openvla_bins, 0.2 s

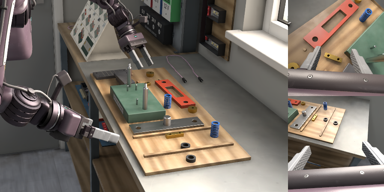R -104 79 1066, 72 28 63, 59 24 -77, 110. L 3 -120 1717, 48 87 -8, -53 22 -82, 63. Base. Camera 698, 3 -91 -41

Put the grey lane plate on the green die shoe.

128 128 128 128 128 128 255 114 125 139 137 102 124 146 128 128 128
